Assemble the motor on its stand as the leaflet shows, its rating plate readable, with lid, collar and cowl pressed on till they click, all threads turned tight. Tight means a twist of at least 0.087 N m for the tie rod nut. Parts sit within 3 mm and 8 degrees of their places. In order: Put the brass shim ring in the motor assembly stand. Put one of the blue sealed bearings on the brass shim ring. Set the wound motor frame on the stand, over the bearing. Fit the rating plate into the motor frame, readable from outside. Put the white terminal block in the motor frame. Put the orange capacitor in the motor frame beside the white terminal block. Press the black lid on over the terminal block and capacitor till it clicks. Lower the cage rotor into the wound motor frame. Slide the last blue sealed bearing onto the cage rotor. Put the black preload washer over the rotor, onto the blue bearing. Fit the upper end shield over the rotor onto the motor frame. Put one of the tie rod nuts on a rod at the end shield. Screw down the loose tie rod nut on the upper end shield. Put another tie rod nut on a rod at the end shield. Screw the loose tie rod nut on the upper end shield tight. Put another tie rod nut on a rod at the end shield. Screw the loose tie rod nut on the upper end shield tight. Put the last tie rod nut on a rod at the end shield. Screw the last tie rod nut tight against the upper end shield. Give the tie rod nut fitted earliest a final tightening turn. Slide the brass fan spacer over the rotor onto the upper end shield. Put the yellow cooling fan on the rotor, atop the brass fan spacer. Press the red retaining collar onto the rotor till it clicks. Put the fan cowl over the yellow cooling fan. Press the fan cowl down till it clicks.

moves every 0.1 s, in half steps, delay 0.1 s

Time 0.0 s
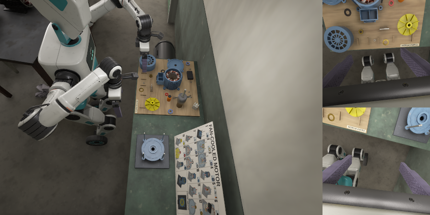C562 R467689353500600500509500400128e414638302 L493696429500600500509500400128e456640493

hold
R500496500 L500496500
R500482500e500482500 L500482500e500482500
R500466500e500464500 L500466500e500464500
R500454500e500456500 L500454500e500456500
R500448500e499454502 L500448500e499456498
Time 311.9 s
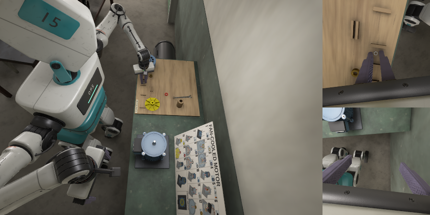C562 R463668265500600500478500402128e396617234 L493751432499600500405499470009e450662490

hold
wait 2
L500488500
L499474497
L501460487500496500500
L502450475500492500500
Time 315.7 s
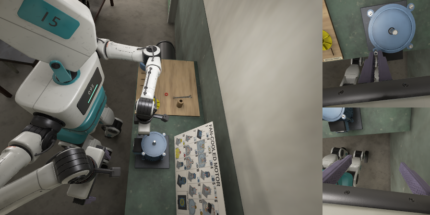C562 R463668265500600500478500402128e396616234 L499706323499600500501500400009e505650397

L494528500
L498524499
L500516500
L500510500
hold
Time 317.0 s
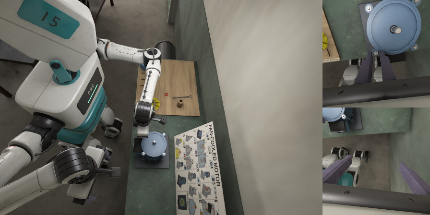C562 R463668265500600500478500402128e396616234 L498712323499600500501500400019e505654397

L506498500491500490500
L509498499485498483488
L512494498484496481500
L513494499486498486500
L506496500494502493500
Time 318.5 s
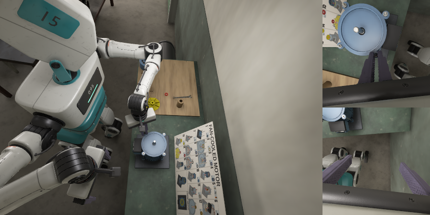C562 R463668265500600500478500402128e396616234 L500712323512599488407507464009e506652405

L502500496512608486500
L499500497512608486500
L499502497512610486500
L499502497512610486500e499492502
L499502497512608486500
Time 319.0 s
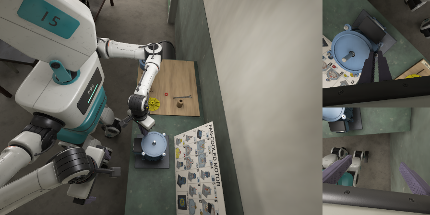C562 R463668265500600500478500402128e396616234 L500712323512599488432517571009e506652404

L499502497512608486500
L498502499513610488500
L498502499513608488500
L498502499512608486500e499496497
L498502499512610486500
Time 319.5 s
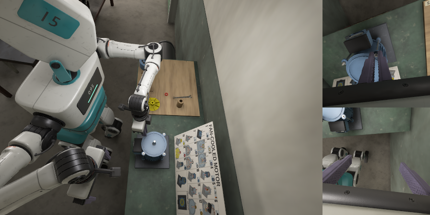C562 R463668265500600500478500402128e396616234 L500712322512599488529508595009e506651404

L498502499513608488500
L497502501513608488500
L497502501512596487510e499496497
L499502502510574491500
L499502502507546494500
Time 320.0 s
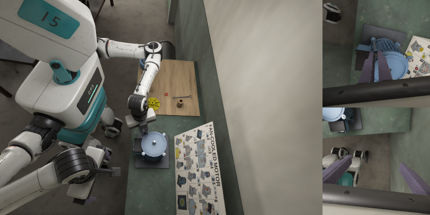C562 R463668265500600500478500402128e396616234 L500712322512598487595492530009e506651404

hold
L500500500500494500500
L501498498497478503500
L500500500493452506500
L502500501492420510500
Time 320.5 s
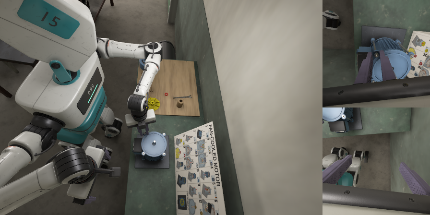C562 R463668265500600500478500402128e396616234 L499712322512598487595492529019e506651404

L502500501488402513500e499494497
L500500500487398512500
L500500500487396512500
L500500500488396514500
L500500500488396514500
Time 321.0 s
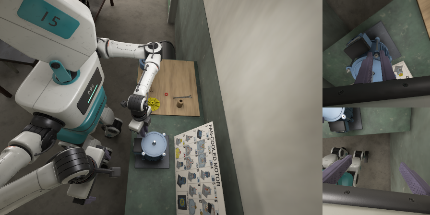C562 R463668265500600500478500402128e396616234 L500712322512598488532508594019e506651404

L500500500487396512500e500500500
L498500499487396512500
L500500500488396514500
L500500500488396514500e500498500
L500500500488394513500
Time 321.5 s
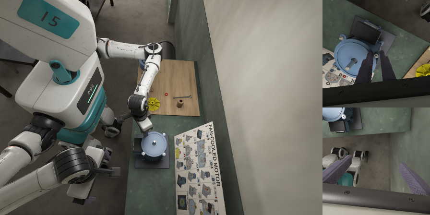C562 R463668265500600500478500402128e396616234 L500712322512599487437517576019e506652404

L500500500488394513500
L500500500487396512500
L500500500487396512500e500498504
L500500500486396514500
L500500500488396514500
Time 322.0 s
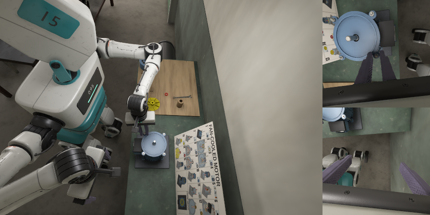C562 R463668265500600500478500402128e396616234 L500712322513598488401512495019e506652404

L500500500488396514500
L500500500487396512500e500500500
L500500500487396512500
L500500500488396514500
L500500500488396514500e500500500
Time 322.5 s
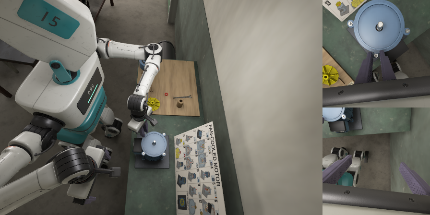C562 R463668265500600500478500402128e396616234 L500712322513598488450496413019e506653404

L500500500487396512500
L500500500487396512500
L500500500488406513488
L500500500492428510500
L500500500493454506500
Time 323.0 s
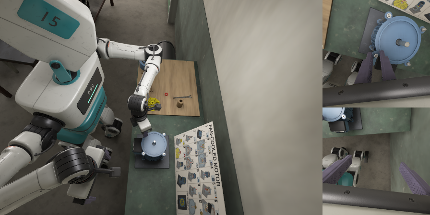C562 R463668265500600500478500402128e396616234 L500712322512599488550484415019e506654404

hold
hold
L500500500500500500500
hold
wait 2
L500500500503520497500e499492497
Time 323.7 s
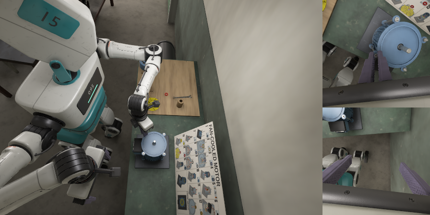C562 R463668265500600500478500402128e396616234 L500712323512599488562483423009e506654404

L500500500505542493500
L500500500508572490500
L500500500512600487500
L500500500514612486500e499494497
L500500500514614486500
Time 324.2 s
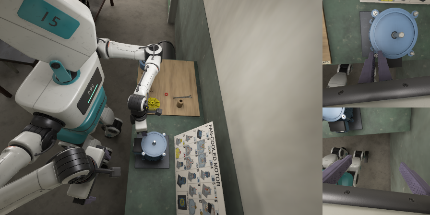C562 R463668265500600500478500402128e396616234 L500712323512598488502487401009e506654404

L500500500514612486500
L500502500514612486500e499494497
L501502498514614486500
L501502498514614486500
L501500498512612486500
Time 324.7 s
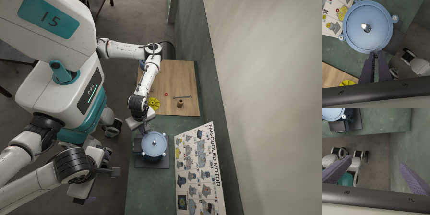C562 R463668265500600500478500402128e396616234 L500712323512599488418503443009e506652404

L500500500513612484500e499492502
L500500500513614484500
L500500500515614485500
L501502498514614486500
L501502498514612486500e499494497
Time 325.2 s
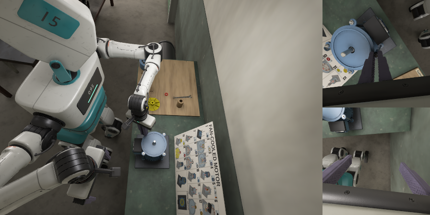C562 R463668265500600500478500402128e396616234 L500712323512599488419517556009e506652404

L501502498513612484500
L500502500513614484500
L500502500512614486500
L500502500514614486500
L500502500514612486500e499494497
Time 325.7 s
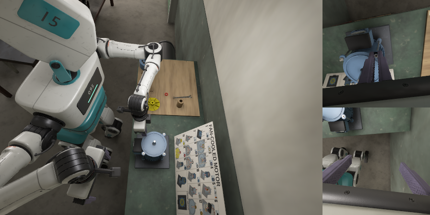C562 R463668265500600500478500402128e396616234 L500712323512599488515510598009e506651404

L501502498514612486500
L500502500512614486500
L500500500512610486510
L500500500511588489500
L500500500507560492500e499494497
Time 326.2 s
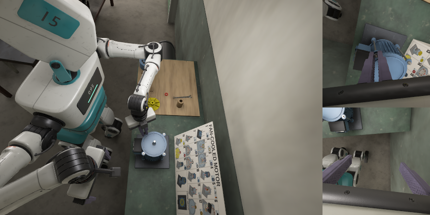C562 R463668265500600500478500402128e396616234 L500712323512598488593493536009e506651404

L500500500504530495500
L500500500500506500500
L501500498499486502500
L503500499497468503500
L500500500493436508500
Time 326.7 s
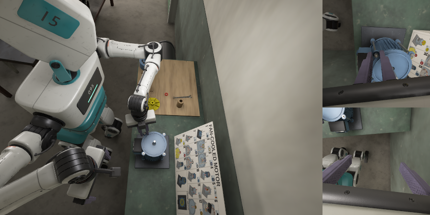C562 R463668265500600500478500402128e396616234 L500712322512599488596491525019e506651404

L499500502488408513500
L500500500487398512500e500498504
L500500500487396512500
L500500500488396513500
L500500500488396514500
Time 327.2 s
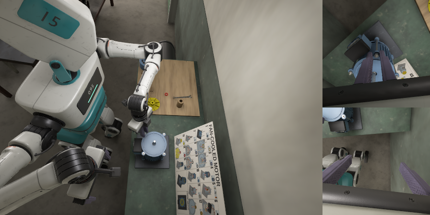C562 R463668265500600500478500402128e396616234 L500712323512598488542506591019e506651404

L500500500486396514500e500500500
L500500500487396512500
L500500500488396513500
L500500500488396514500e500500500
L500500500487396512500
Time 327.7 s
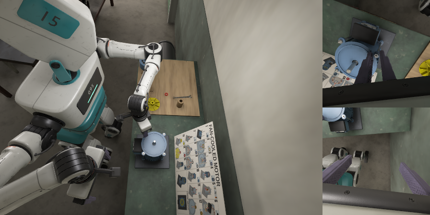C562 R463668265500600500478500402128e396616234 L500712322512599488445517582019e506652404

L500500500488396513500
L498500499488396514500
L500500500486396514500e500500500
L500500500487396512500
L500500500488394513500
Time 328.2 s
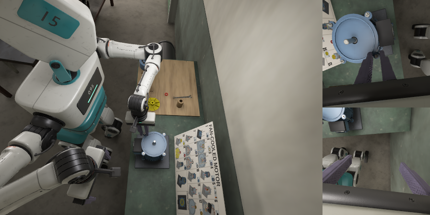C562 R463668265500600500478500402128e396616234 L500712322512598487401512496019e506652404

L500500500488396514500e500500500
L500500500486396514500
L500500500487396512500
L500500500488396513500
L500500500488396514500e500500500
